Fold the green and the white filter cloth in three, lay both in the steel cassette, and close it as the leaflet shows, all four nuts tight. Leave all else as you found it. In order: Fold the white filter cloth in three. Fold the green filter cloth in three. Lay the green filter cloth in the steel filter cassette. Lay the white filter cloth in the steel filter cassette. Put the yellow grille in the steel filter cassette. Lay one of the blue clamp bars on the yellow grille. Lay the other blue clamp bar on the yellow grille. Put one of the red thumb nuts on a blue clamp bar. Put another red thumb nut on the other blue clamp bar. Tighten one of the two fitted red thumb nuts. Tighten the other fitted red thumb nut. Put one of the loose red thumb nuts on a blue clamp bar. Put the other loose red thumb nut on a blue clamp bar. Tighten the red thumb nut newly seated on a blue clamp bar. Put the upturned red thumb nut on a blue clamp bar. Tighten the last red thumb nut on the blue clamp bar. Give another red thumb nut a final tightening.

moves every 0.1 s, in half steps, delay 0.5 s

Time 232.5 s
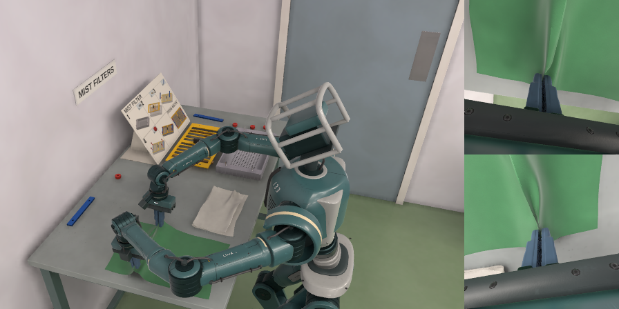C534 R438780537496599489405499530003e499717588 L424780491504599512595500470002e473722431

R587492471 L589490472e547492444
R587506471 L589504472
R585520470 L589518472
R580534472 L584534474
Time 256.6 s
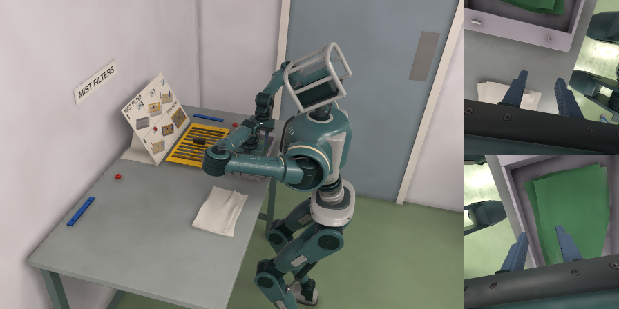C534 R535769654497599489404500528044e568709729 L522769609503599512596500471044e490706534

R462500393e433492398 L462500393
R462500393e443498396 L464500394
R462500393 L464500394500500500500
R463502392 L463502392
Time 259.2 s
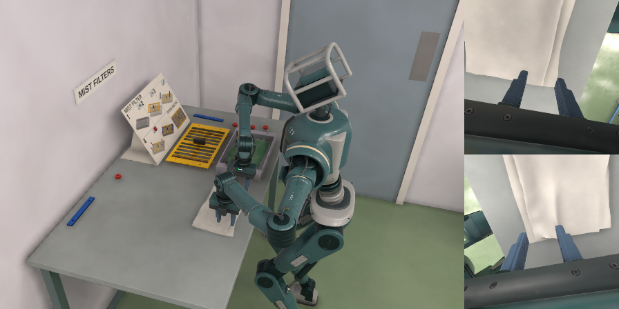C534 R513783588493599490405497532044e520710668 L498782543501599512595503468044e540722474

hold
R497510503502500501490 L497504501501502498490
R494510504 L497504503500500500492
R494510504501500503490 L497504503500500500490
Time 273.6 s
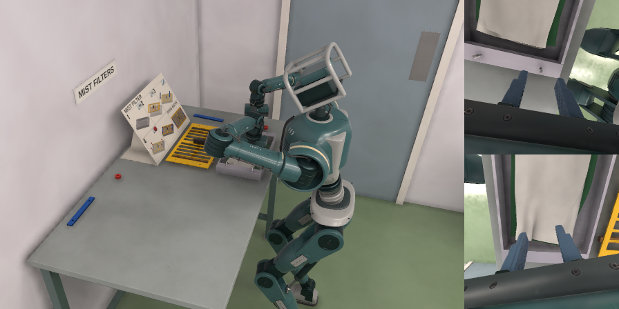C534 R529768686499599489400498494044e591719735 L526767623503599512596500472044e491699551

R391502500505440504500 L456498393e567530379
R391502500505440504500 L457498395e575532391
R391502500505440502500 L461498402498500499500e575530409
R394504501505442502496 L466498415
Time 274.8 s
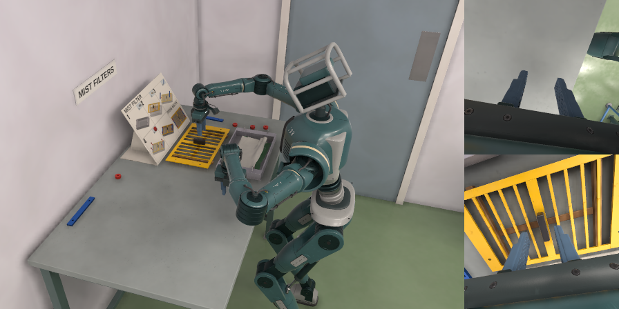C534 R467773684501600500471500404040e538717709 L503766566503599512596500472044e518712487

hold
hold
hold
L499498502
hold
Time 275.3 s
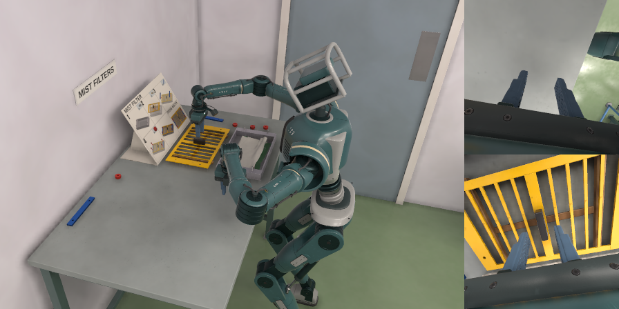C534 R466774685500600500473500404040e537718708 L503766567503599511596500472044e518712487

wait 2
R498518499
R496538500
R495548502
R497546503
R499540502
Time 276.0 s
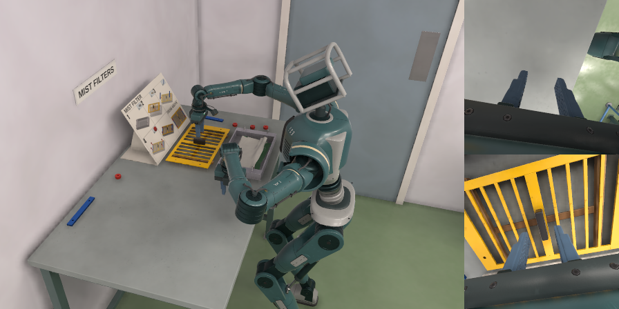C534 R466774685500600500473500404040e537718708 L503766567503599511596500472044e517711487

R500534500
R500520500
hold
hold
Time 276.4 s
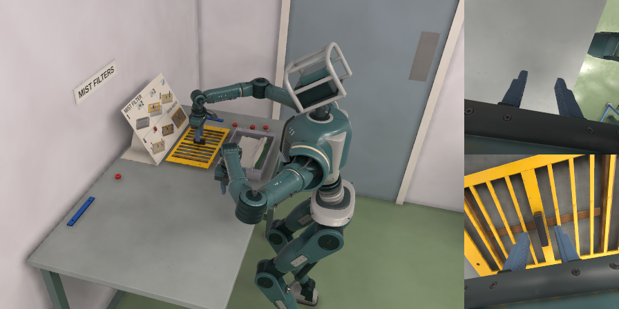C534 R465782685500600500473500404040e537721707 L503766567503599511596500472044e517711487

R500500500500500500460
hold
hold
hold
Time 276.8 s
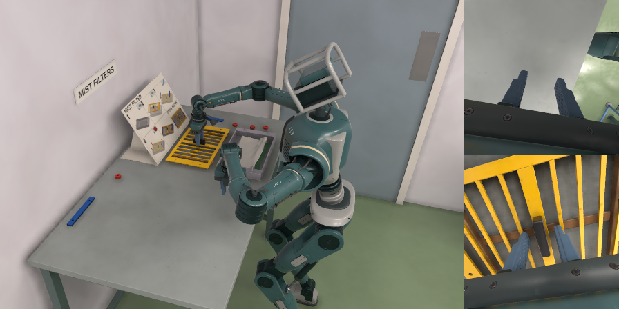C534 R465787685500600500473500404040e537724707 L503766567503599511596500472044e517711487

hold
hold
hold
hold
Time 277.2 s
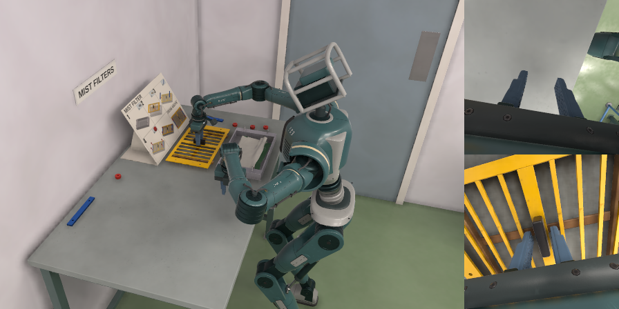C534 R465787685500600500473500404024e537724707 L503766567503599511596500472044e517711487

R501468498
R503436497
R521412492
R548414486502500501500
R578442478
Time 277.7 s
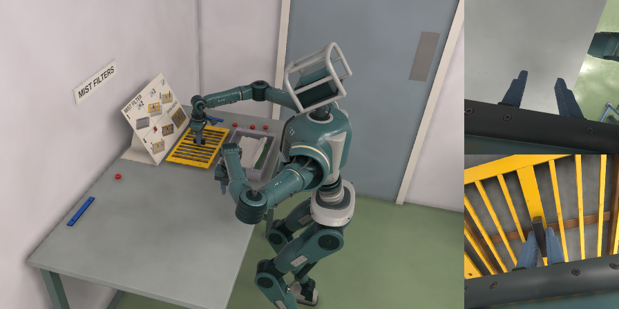C534 R465787685500600500473500404014e537724707 L503766567503599511596500472044e517711487

R598476471
R610498468
R612498469
R613498467e557496539
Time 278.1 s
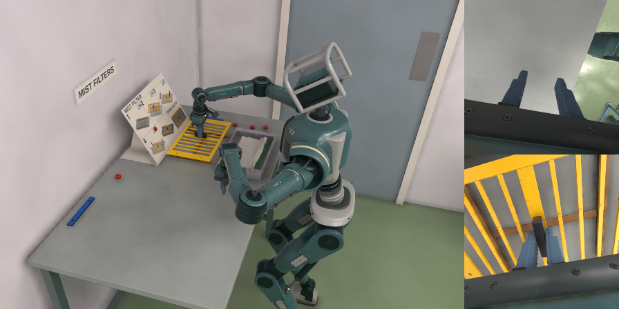C534 R468775684500600500473500404014e538720709 L503766567503599511596500472044e517711487

R611498466e553496532
R611500466e554494531
R610500468500502500500
R595504472
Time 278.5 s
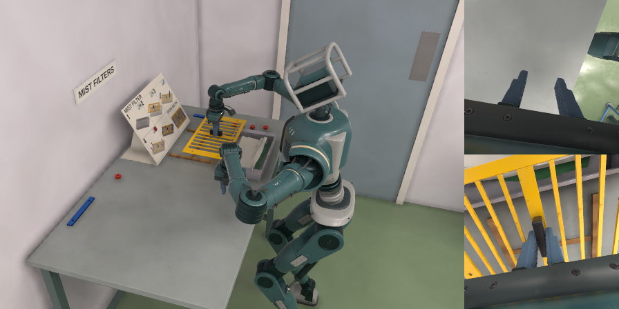C534 R488770678500600501473501404014e549716719 L503766567503599511596500472044e517711487

R575506479
R542504488
R516500494
hold
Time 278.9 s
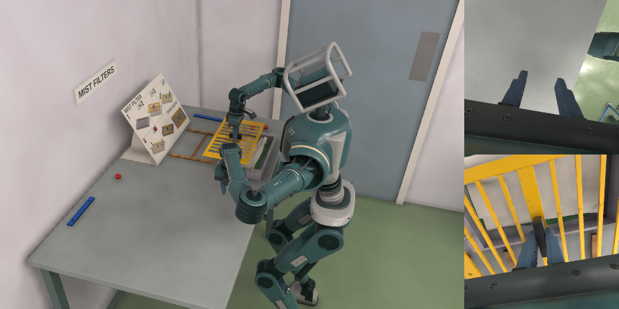C534 R512770672500600501473500404014e561716727 L503766567503599511596500472044e517711487

hold
hold
R500498500
R500500500
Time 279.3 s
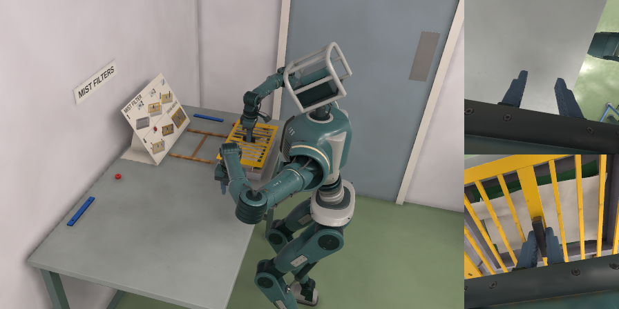C534 R525771668499600501472500404014e568716730 L503766567503599511596500472044e517711487

R497504501
R497508503
R497510503500498500500
R497510501
R497510501
R498508499
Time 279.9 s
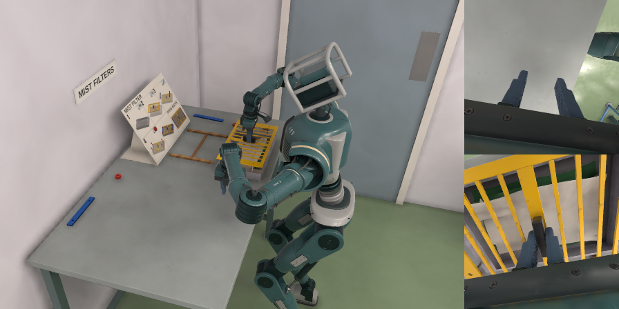C534 R525771668500600501472500404014e568716730 L503766567503599511596500472044e517711487

R500508500
R500508500
R500510500
R500510500
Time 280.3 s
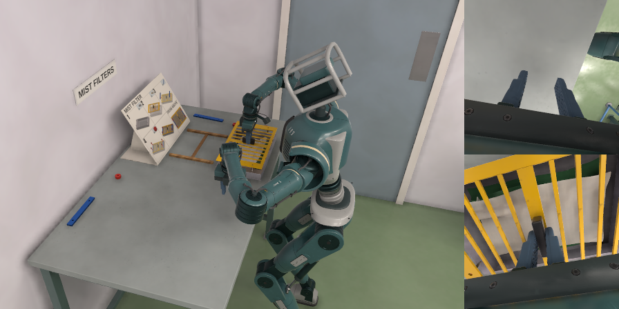C534 R524774668500600500473500404014e568717730 L503766567503599511596500472044e517711487

R500508500
R500508500
R500510500
R500510500
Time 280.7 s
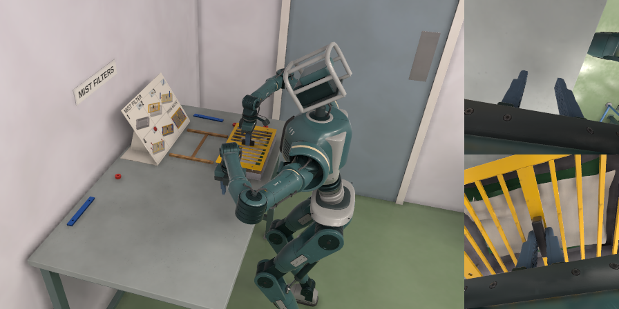C534 R524776668500600501473500404014e567719730 L503766567503599511596500472044e517711487

R500508500
R500508500
R500508500
hold
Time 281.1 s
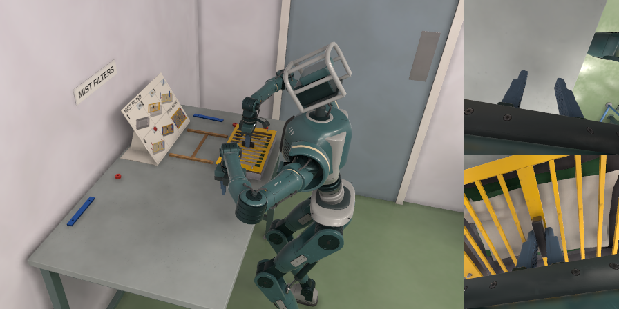C534 R524778668500600500473500404014e567720730 L503766567503599511596500472044e517711487

hold
hold
R500498500500500500500
hold
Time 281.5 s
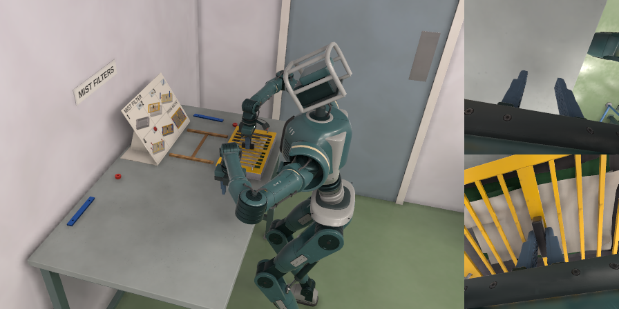C534 R524781668500600499473499404014e568721730 L503766567503599511596500472044e517711487

hold
hold
R500500500500500500512
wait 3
R500494500500500500513
R500474500502500501500
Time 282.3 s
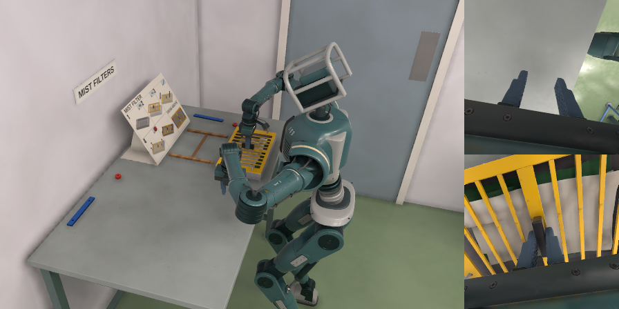C534 R524781668500600499473499404014e568721730 L503766567503599511596500472044e517711487

R499454502502504501511
R494448513500516500500
R484458530500534500500
R474476554500560500500
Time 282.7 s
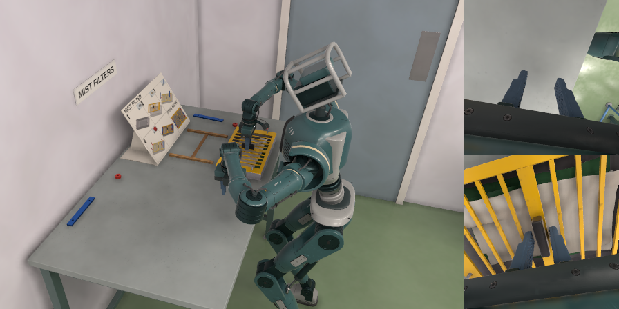C534 R524781668500600499473499404030e568721730 L503766567503599511596500472044e517711487

R465492570500578500500
R461500577500586500500
R461500577500586500500e521498507
R461500577500586500500e515496505
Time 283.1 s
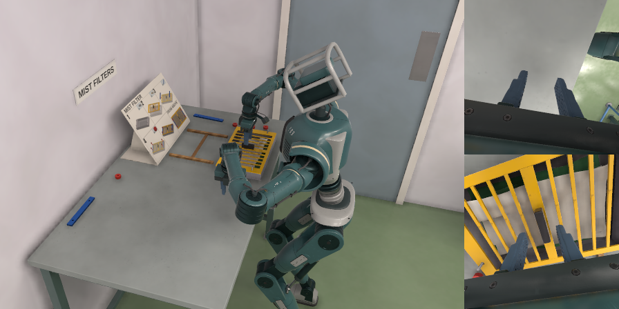C534 R523772670500600500465500406045e568718730 L503766567503599511596500472044e517711487

R460500576501586503503e508494501
R460500576501586503500
R460498576499586502500
R461498577500586500500
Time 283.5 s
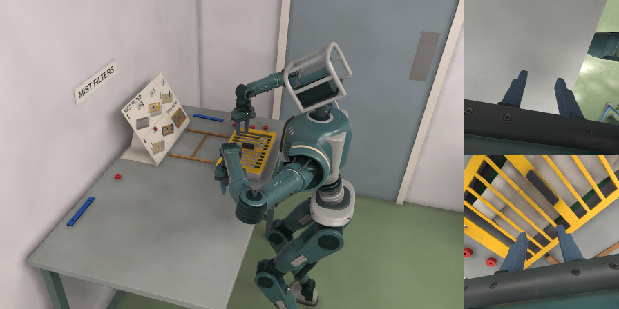C534 R515770684500600500421500439045e573718732 L503766567503599511596500472044e517711487

R461498577502586501500
R460498576502586501500
R460500576499586502500
R461500577499586502500
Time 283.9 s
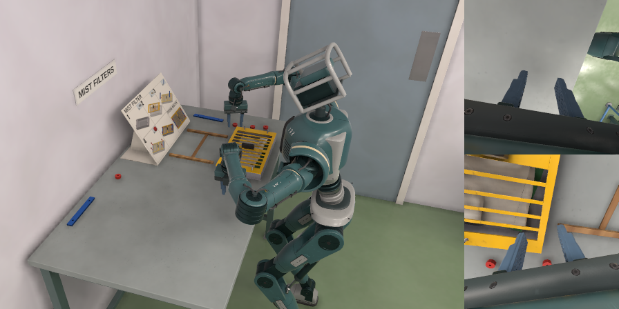C534 R507770701500600500400500498048e575717732 L503766567503599511596500472044e517712487

R461500577502588501500
R460500576502586501500e461490485
R460500576502586501500e458494481
R460498576502586501500e450494475
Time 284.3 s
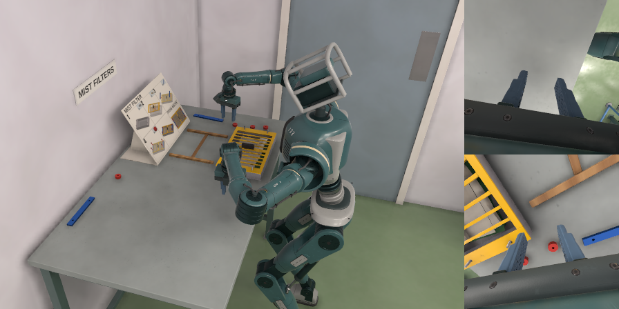C534 R498770717500600500418500557048e573717732 L503766567503599511596500472044e517711487

R461504573500584500500e444498469
R465512565502576501500e443508466
R473526551502560501500e445514467
R483548529502532501500
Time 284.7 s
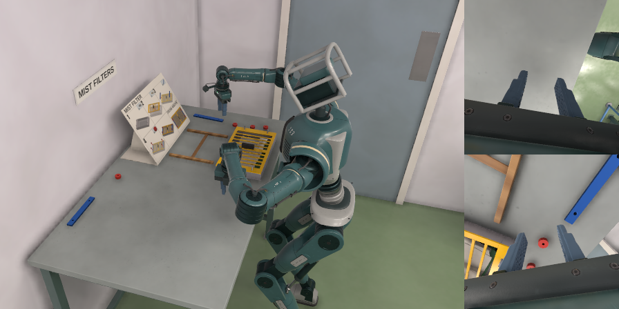C534 R490770733500600500468500595048e566717729 L503766567503599511596500472044e517711487

R492556512502510501500
R497536501
R500512500
hold
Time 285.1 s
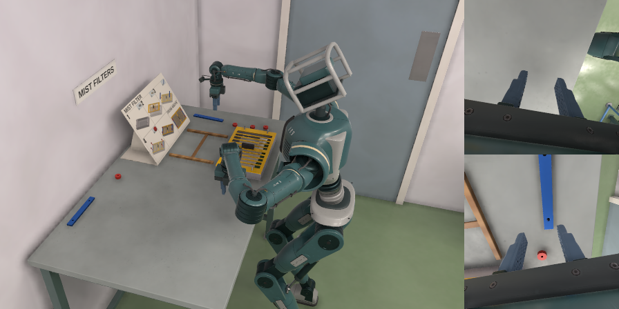C534 R483772748500600500526500597048e555717723 L503766567503599511596500472044e517711487

R500500500
R497504501
R497518503
R494534504
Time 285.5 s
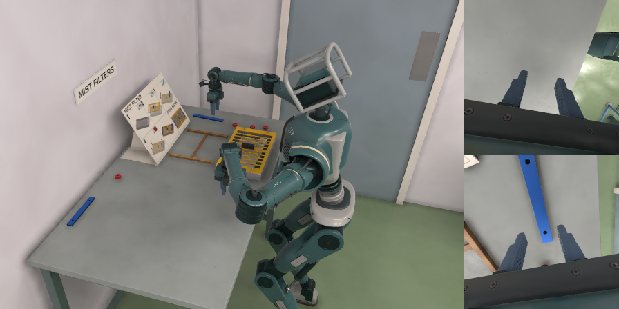C534 R481780750500600500534500594048e550721720 L503766567503599511596500472044e517711487

R495540507
R496538505
R497534503
R497528501
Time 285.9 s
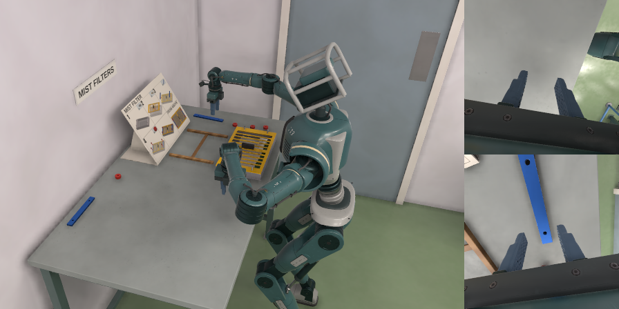C534 R481781750500600500534500594048e550721720 L503766567503599511596500472044e517711487

R500516500
hold
hold
R500500500500500500464
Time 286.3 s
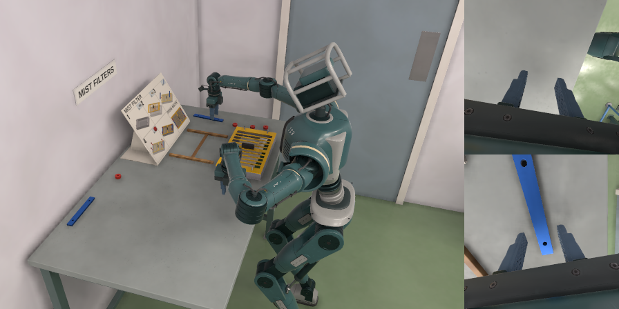C534 R480789751500600500534500594048e547725718 L503766567503599511596500472044e517711487

hold
hold
hold
hold
hold
